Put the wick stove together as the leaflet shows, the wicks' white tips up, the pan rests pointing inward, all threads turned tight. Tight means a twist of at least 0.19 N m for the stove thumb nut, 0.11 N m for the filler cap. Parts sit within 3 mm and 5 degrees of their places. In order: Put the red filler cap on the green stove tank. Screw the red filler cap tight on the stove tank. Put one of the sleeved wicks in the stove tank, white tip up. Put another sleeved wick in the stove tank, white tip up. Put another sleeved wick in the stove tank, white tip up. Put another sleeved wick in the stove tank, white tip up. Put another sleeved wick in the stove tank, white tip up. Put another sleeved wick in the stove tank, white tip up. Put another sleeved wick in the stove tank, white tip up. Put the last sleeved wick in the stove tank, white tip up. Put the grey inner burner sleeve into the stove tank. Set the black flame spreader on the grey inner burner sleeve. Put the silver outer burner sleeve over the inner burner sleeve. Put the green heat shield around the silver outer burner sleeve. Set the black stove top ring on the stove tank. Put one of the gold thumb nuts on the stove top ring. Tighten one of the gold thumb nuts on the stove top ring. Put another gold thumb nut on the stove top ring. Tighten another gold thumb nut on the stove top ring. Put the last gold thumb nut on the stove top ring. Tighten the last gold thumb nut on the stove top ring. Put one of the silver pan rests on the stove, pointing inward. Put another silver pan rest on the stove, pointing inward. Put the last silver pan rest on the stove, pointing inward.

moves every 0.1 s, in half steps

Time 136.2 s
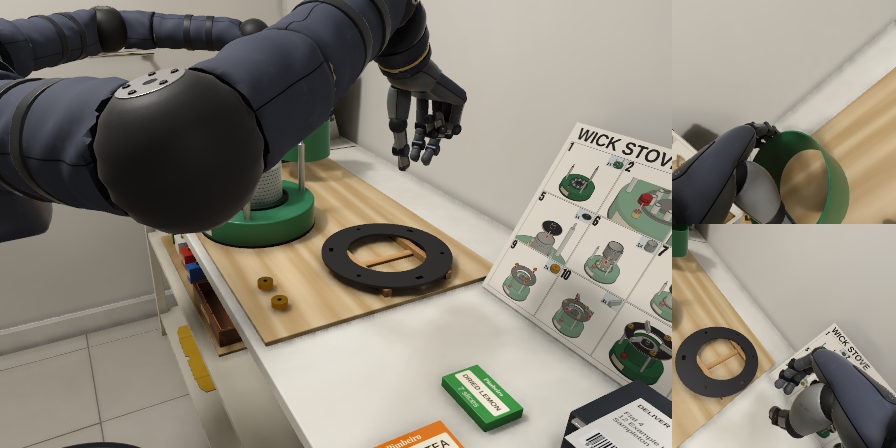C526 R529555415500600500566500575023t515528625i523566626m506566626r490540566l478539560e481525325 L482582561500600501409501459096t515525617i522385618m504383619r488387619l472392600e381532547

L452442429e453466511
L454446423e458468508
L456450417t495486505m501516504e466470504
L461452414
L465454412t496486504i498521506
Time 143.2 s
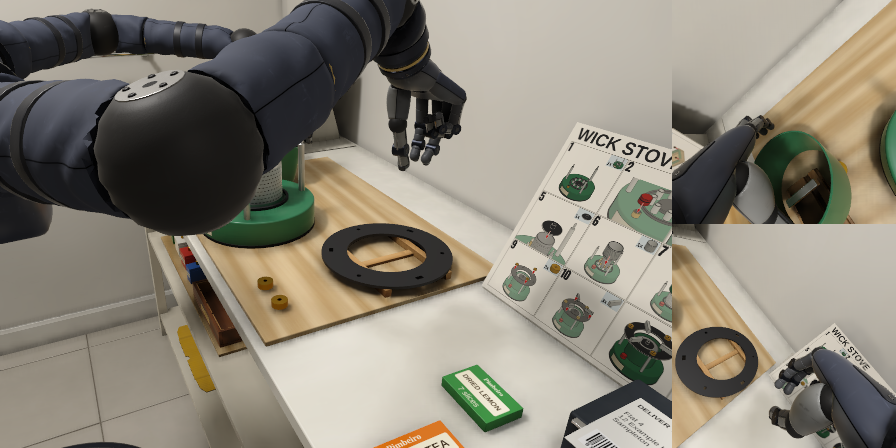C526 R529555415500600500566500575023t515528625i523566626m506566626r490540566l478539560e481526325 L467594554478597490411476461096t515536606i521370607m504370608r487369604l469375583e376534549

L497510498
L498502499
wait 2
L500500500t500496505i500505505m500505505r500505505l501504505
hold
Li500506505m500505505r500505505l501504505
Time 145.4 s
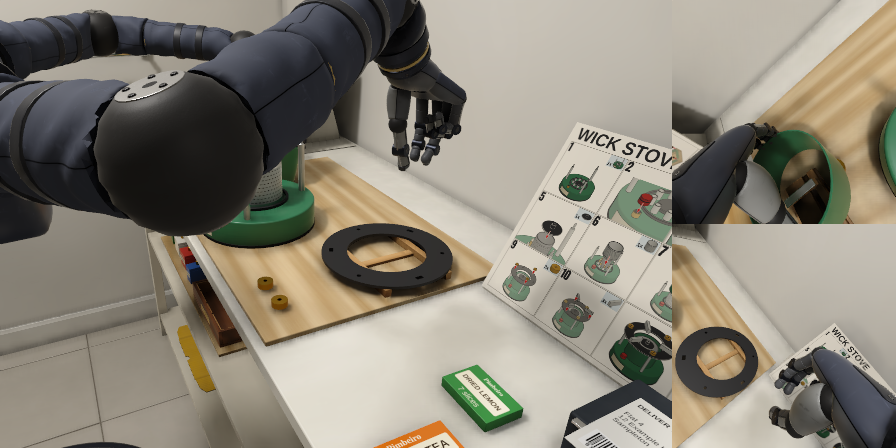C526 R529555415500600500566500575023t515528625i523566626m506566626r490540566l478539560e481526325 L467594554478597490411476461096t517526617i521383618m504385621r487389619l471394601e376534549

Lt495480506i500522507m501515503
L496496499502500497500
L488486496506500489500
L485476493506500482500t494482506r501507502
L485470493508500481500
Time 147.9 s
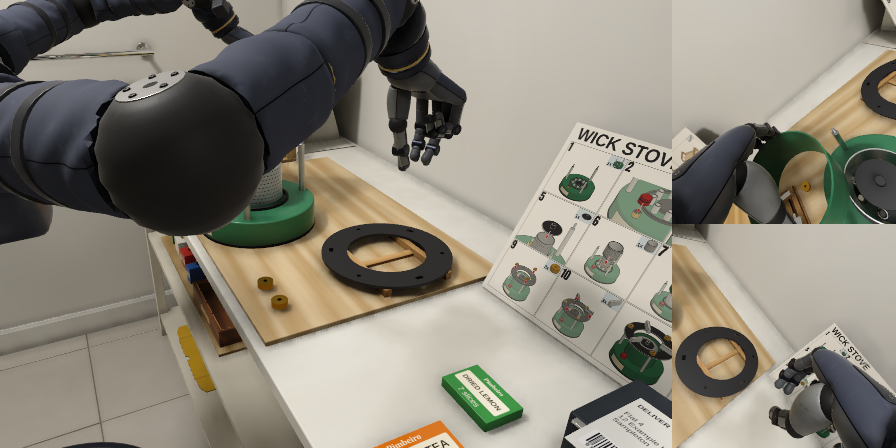C526 R529555415500600500566500575023t515528625i523566626m506566626r490540566l478539560e481526325 L464559519500600497409499459096t516526616i522384619m505385622r488389619l471394601e370519548

L504482401498500499500e548468481
L503490408e549476480
L502500420497500500500t495485505r502510503e546484480
L502508443
L500514467
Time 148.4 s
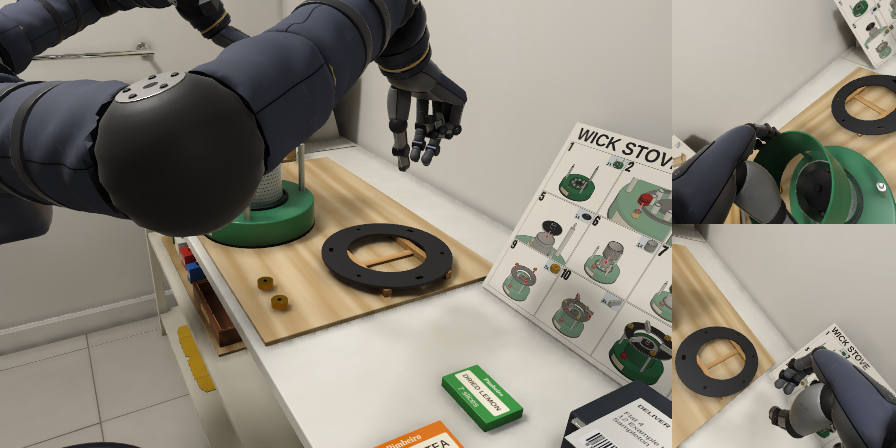C526 R529555415500600500566500575023t515528625i523566626m506566626r490540566l478539560e481525325 L465557496500600496409499459096t517526616i521384619m504386622r488390620l471394601e383514543

L498510486
hold
hold
Lt494484505m501517503r502510503
L500500500
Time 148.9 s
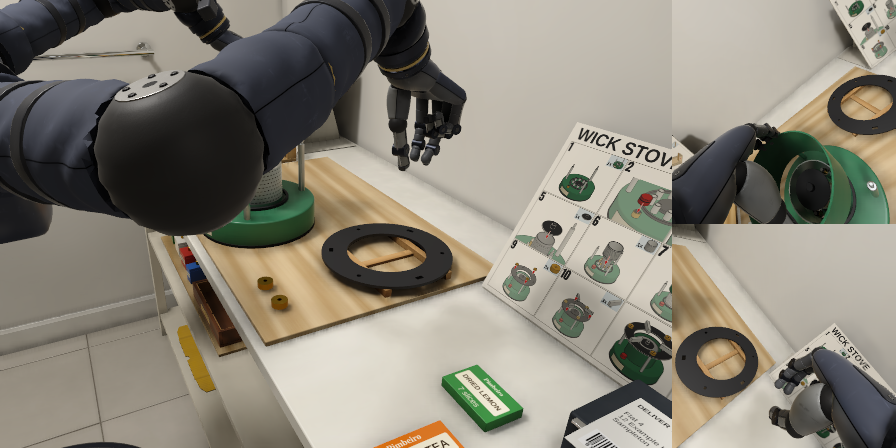C526 R529555415500600500566500575023t515528625i523566626m506566626r490540566l478539560e481525325 L465558494500600496409499459096t517526616i521384619m504386622r488390620l471394601e384514543

L502502501501500498500
L503506502503500500500
L502518501503500500500t493484505r502511503
L500530500
L498542499
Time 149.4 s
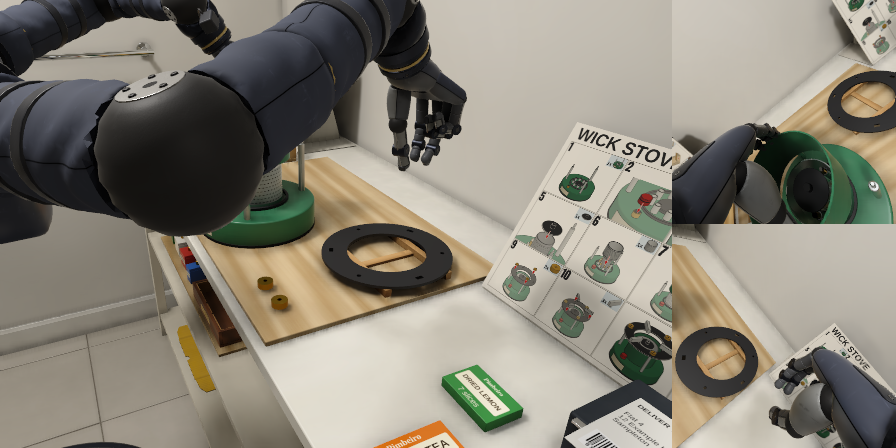C526 R529555415500600500566500575023t515528625i523566626m506566626r490540566l478539560e481526325 L466564494501600498409500459096t517526616i521385619m504386622r488390620l471394601e385516543

L499550502
L499556502
L500556500e506522502
L498554499e507522501
L498552499e507526501
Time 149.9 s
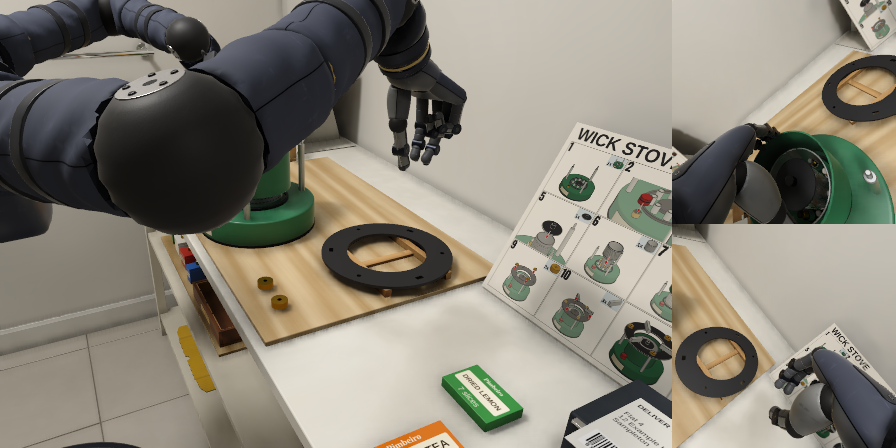C526 R529555415500600500566500575023t515528625i523566626m506566626r490540566l478539560e481525325 L465579494501600498409500459096t517526616i521385619m504386622r488390620l471394601e386523544

L498542499e504520501
L500528500
L500514500
hold
hold
hold
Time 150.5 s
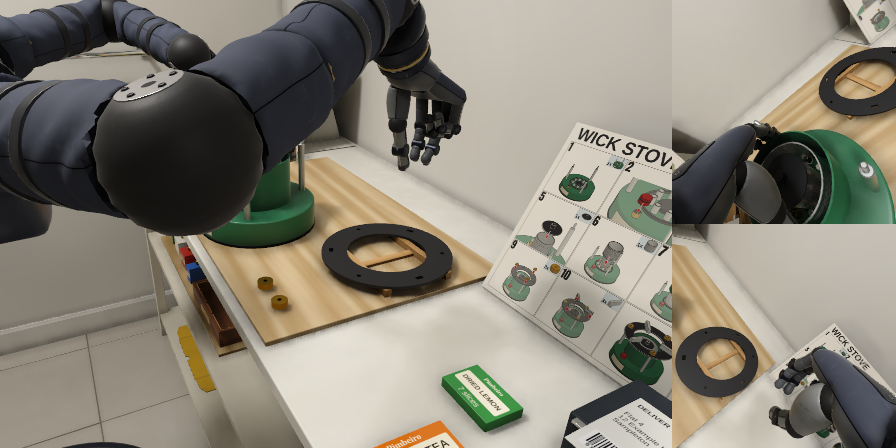C526 R529555415500600500566500575023t515528625i523566626m506566626r490540566l478539560e481525325 L466584494501600498409500459096t517526616i522384619m505386622r488390620l471394601e387526544

Lt498491504i499510504m500509502r501506502
L500500500t499500500i500500501m500500501r500500501
L500498500t500501499i500499499m500499499r500499499l500498499
L500494500t499502498i500499498m500498498r500498498l500497498
L500480500t499503497i500498497m500497497r500497497l500496497
L503464500500502500500t501505495i500493495m500493494r500491493l500492494
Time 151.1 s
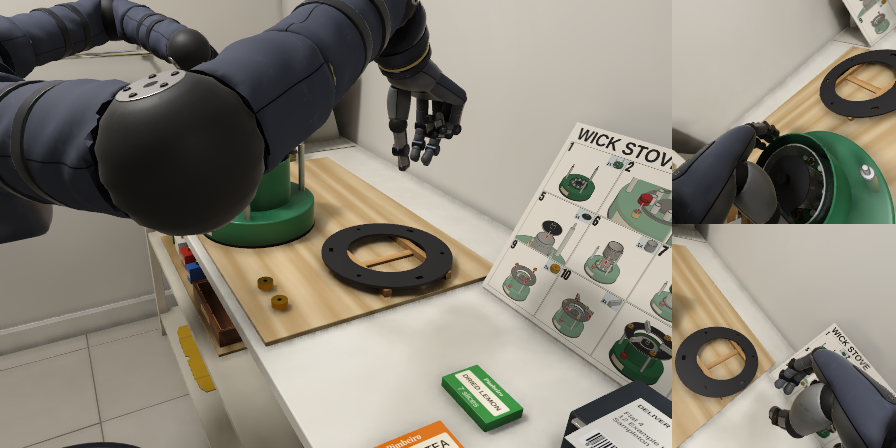C526 R529555415500600500566500575023t515528625i523566626m506566626r490540566l478539560e481525325 L466581494501600497409500460096t516530613i522381616m504382619r487386618l472392600e386525544

L516450492500514500500t499505494i500492493m500490491r500489491l499488490
L534444483502526501500t499503496m500493493
L554462474503540500500t498500500i499498498r500493495
L566484471503550500500l499496496e534496483
L555506475503542500500
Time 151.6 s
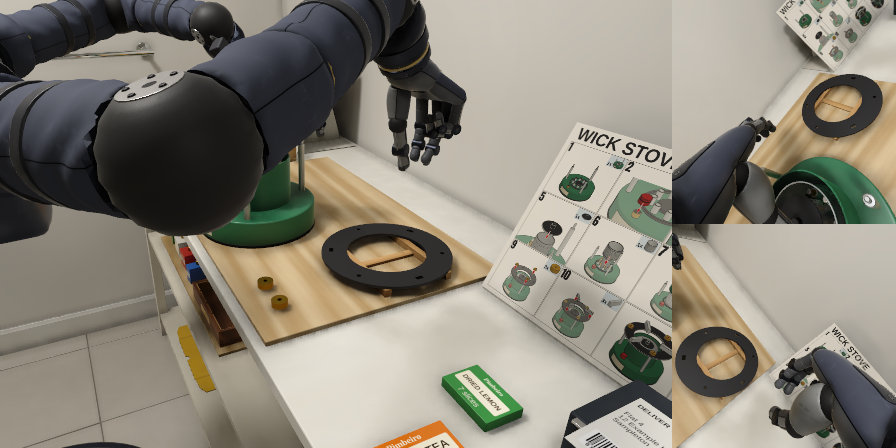C526 R529555415500600500566500575023t515528625i523566626m506566626r490540566l478539560e481525325 L478572489500600499400500491096t515533610i521374611m504373611r487373608l470379589e392521541

L536516483501528498500t500499500
L516514492500514500500l500499499
L503506500
hold
hold
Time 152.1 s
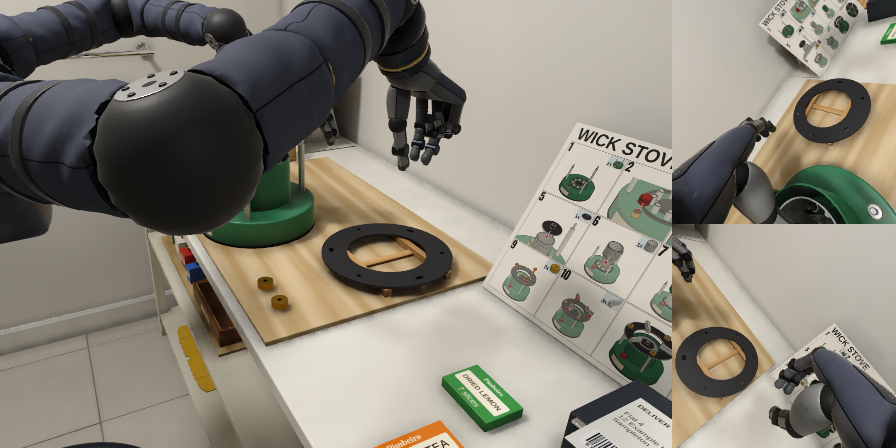C526 R529555415500600500566500575023t515528625i523566626m506566626r490540566l478539560e481525325 L481574487500600500400500501096t515532610i521374611m504373611r487373608l470378587e395523540

hold
Lt500498502i501503502m500501501r500502501
Lt500493506i502509507m500506505r500520507l501507507
Lt501487510i502515511m501513510r500565499l503539519
Lt498483510i502516510m502515510r502577473l507573503
Lt501487507m502514508r503556455l508571468
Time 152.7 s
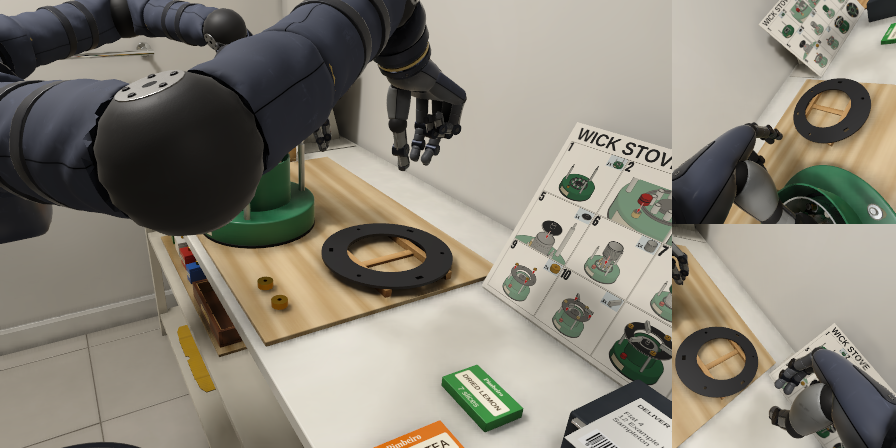C526 R529555415500600500566500575023t515528625i523566626m506566626r490540566l478539560e481525325 L481574487500600500400500500096t514517621i523391622m506388622r488449595l475440600e395523540

Lt500493503i501506503l505539457
Li500502501l502508471
Lt500499500m500501501r500501496l500500490
Lr500500498l500500496
Lr500500498l500500498
Lr500500498
Lr500500498
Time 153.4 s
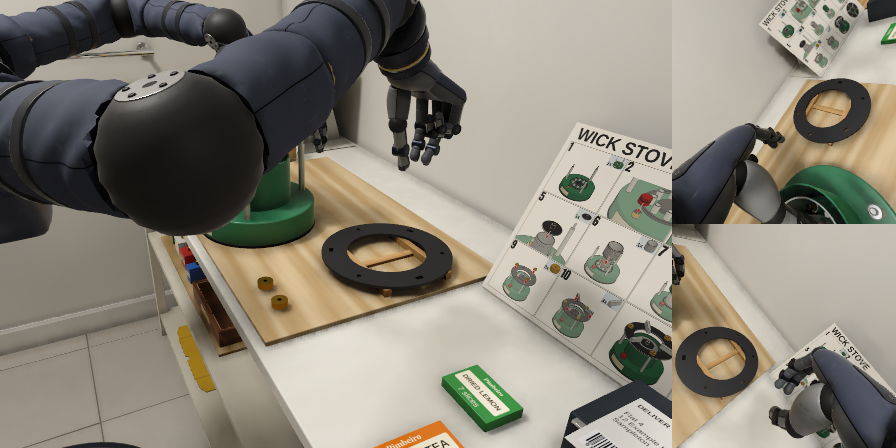C526 R529555415500600500566500575023t515528625i523566626m506566626r490540566l478539560e481525325 L481574487500600500400500500096t515512623i524394624m507393625r490460568l478461560e395523540

Lr500500498
Lr500500498
Rt500499500 Lt500496501i500503501m500502500
R504516508500514500500t500491500i500509500m500509500 L509496495500508500500t500484502i500514501m500510500
R511540519500534500500t500483500i500517500m500517500 L523494487500518500500t500483501i500516501m500512500
R516560528500552500500t500484500i500516500 L543508481500532500500t500487500i500512500m500512500
R520572536500562500500 L561530474500546500500t500495500m500512500
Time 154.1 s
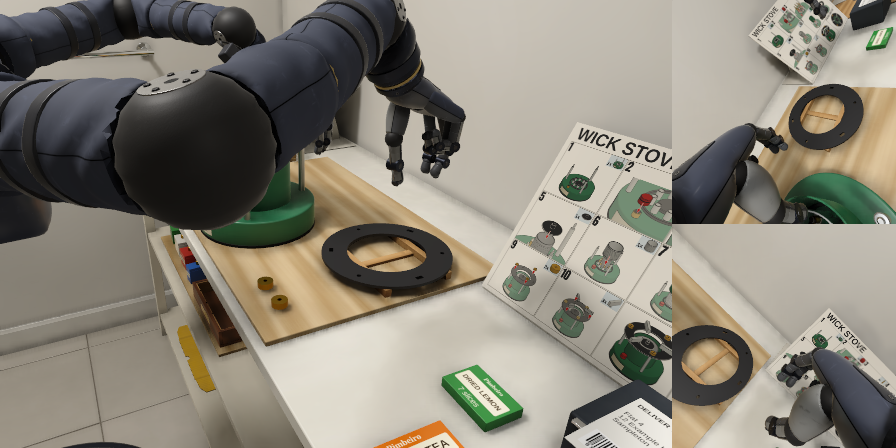C526 R530562419500600500582500558052t515514625i524581626m506581626r490540566l478539560e484526329 L486574485500600500401500514072t515495624i524410625m506406625r490460566l478461560e399525538

R522576537500566500500 L568550469498552499500t500495500i500505500m500511500
R522576537500568500500e539500574 L569562468500552497500i500505500m500505500
R522576537498568499500e539502584 L565570469500550497500t500496500i500501500m499500500
R522576537498568499500e537512595 L559574473500546497500t500489500i500504500m500504500r500500498l501500499
R522576537500570500500e532522599 L550580478500538500500t500498500i500501500m500501500r500500499l501500500
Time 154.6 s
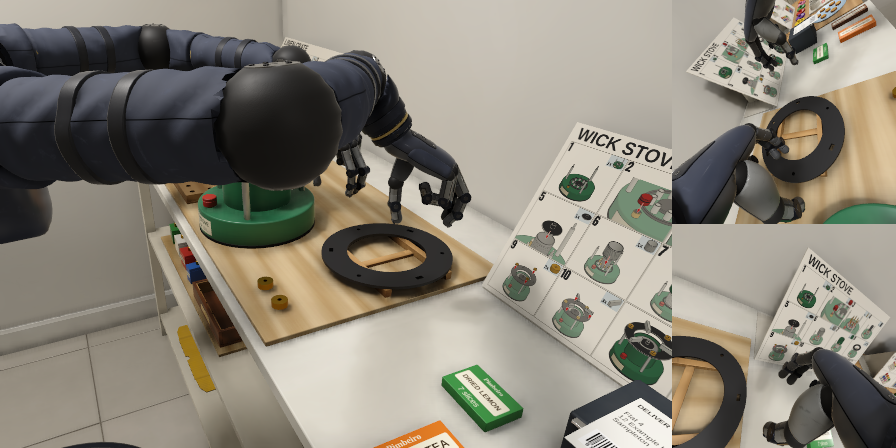C526 R537584429500600500600500498059t515510625i524584626m506583626r490540566l478539560e494528350 L504591476500600500419500558057t515487624i524416625m506415625r490460566l479461559e414540526

R520576536500570500500e525528601 L540582481500532500500t500502500i500501500m500501500
R520576536498568499500e519538609 L525572487500522497500r500500501
R520574536498566499500e510542610 L512554494500510497500
R517566534501560498500e502540598 L503530500e505516491
R513554528501548498500 L500512500
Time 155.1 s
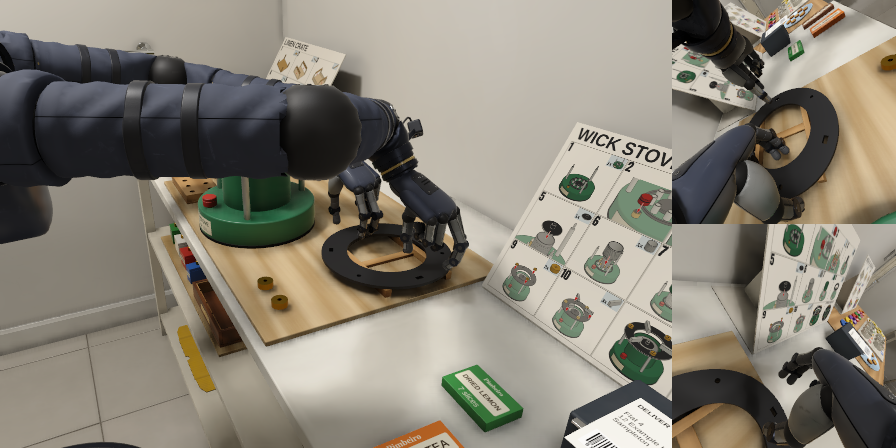C526 R542604439499600500579500439059t515510625i524584626m506583626r490540566l478539560e498538379 L511608473500600499430501571058t515489624i524417625m506416625r490460566l479461560e421552516

R508532516500530500500 L500500500
R502512504500512500500
hold
hold
hold
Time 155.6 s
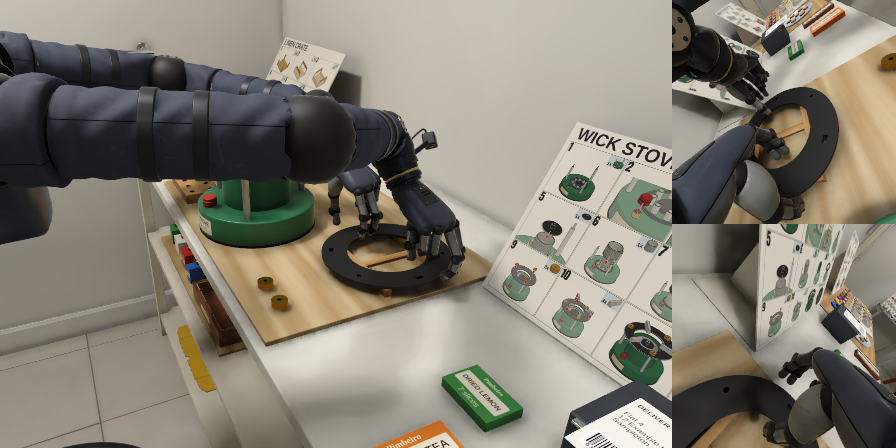C526 R543608441500600500570500429059t515510625i524584626m506583626r490540566l478539560e497541385 L511608473500600499430501571058t515489624i524417625m506416625r490460566l479461560e421552516

hold
R500508500 L497510500502502501500
R498518499498500499500 L496518499
R498520499 L498520499
R500514500 L500512500
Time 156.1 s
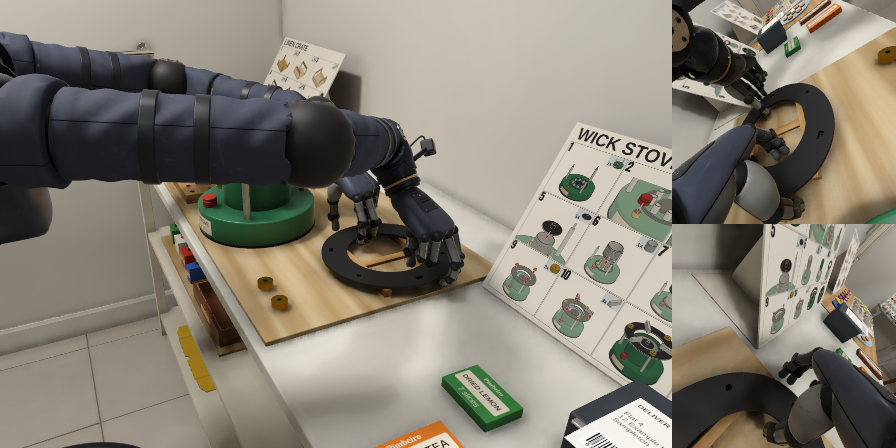C526 R543612440500600499570500429059t515510625i524584626m506583626r490540566l478539560e497542386 L511612473500600500430500572058t515489624i524417625m506416625r490460566l479461560e421553516

R500506500 L500506500
hold
hold
hold
Rt500508500i500493500m500491500 Lt500491500i500508500m500508500
Rt500512500i500489500m500488500 Lt500488500i500512500m500512500
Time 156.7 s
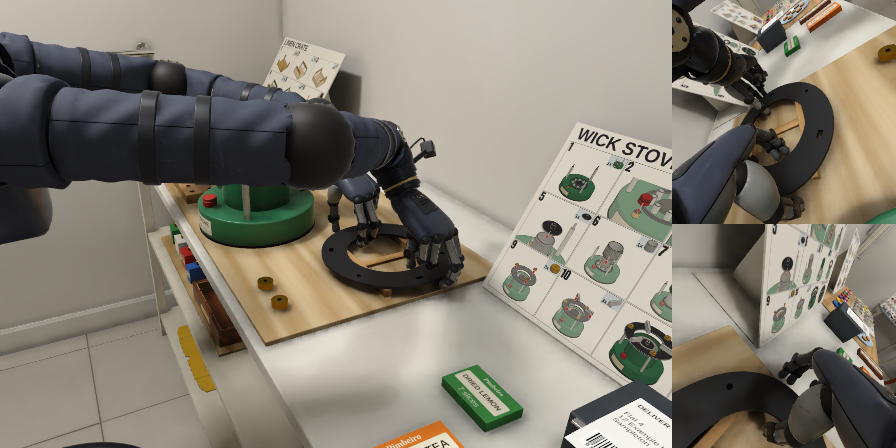C526 R543612440500600499570500429055t515512625i524582626m506581626r490540566l478539560e497543386 L511612473500600500430500572054t515487624i524419625m506418625r490460566l479461560e421554516

Rt500511499i500489499m500494499 Lt500498500i500504500m500505500
Rt500499499m500496499 Lt500495499i500502499m500502499r500500499l500500499
Rt501509498m500494498r500500499l501500499 Lt501483497i499506499m500506498r500500497l500500498
Rt502521496i499492499m500489497r500500497l501500497 Lt502473493i499512498m500511496l501500497
Rt502531492i499488497m500486495 Li499512498m500512496r500500497
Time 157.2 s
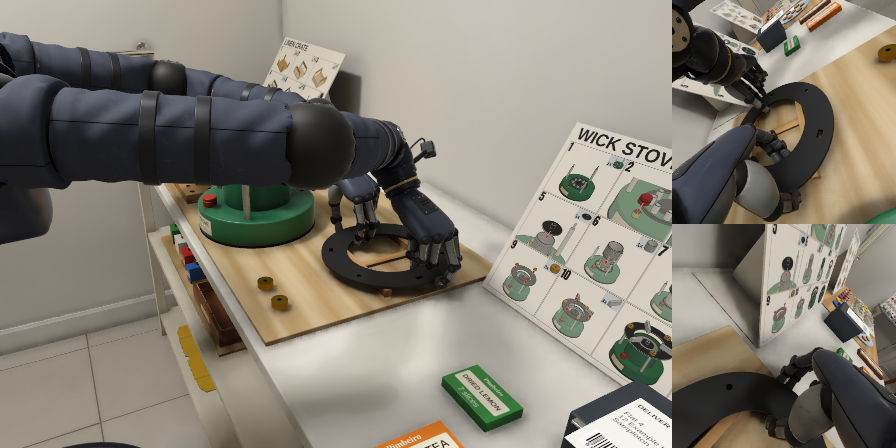C526 R543612440500600499570500429041t515518624i524573625m506573625r490540564l479539558e497543386 L511612473500600500430500572041t515480624i524424625m506424625r490460564l479461558e421554516

Rr500500497l501500497 Lt502473493i499516497m500515496r500500497l501499497
Ri499486497m500484495r500500497 Lr500500497
Rr500500497l500500498 Lr500500497l500500498
Rr500500497l500500498 Lr500500497l500500498
hold
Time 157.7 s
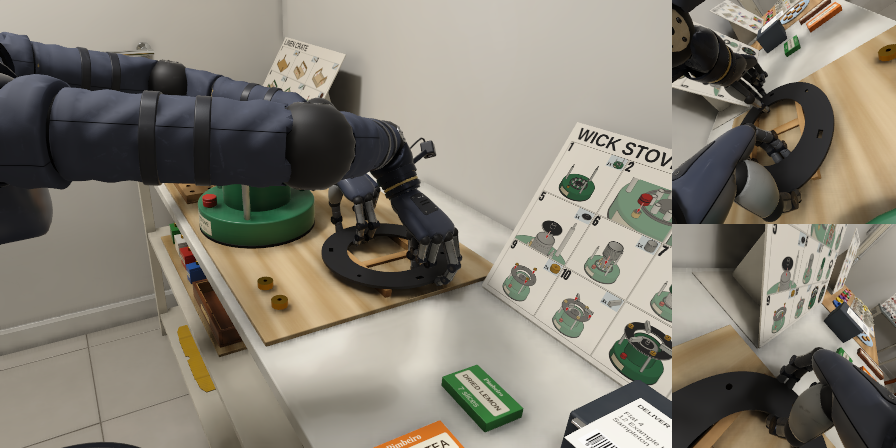C526 R543612440500600499570500429039t515518624i524572625m507573625r491540559l479539554e497543386 L511612473500600500430500572041t515480624i524425625m507424625r490460559l479460553e421554516

Rt502527493i498488497m499486496r500501497l500501498
R500494500t502525494i498489498m499487496l500501498 L498494499t503472492r500499498l500499498
R500484500t502524494 L498484499
R498476499t502523495i499490498m500488496r499501499l500501499 L499476502
R498474499 L499474502m499514496r499499499l500499499
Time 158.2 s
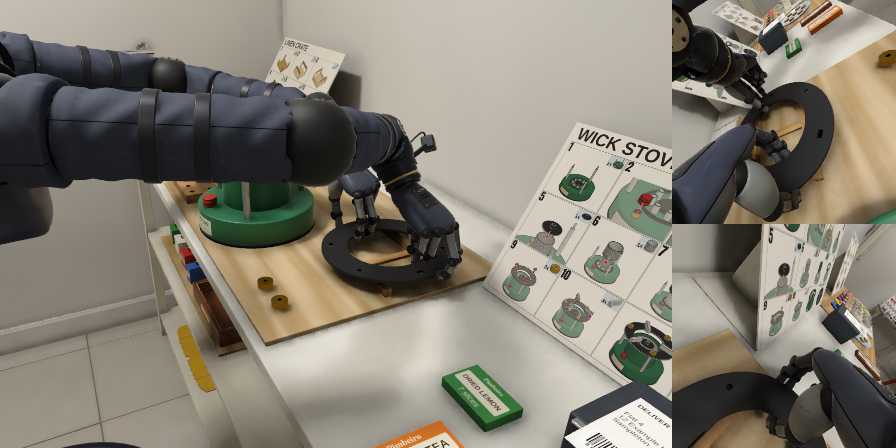C526 R543609440500600499570500429040t515518624i524573625m506573625r490541557l479541552e497542386 L511609473500600500430500572040t515480624i524425625m507424625r490459557l479459551e421552516

R498480499t502522495r499501499l500501499 L500480500
R500490500i499491498r500502499l500501499 L500490500
R500496500 Lr500498499
Rt502524494i498489497
Rt502525494m499487496
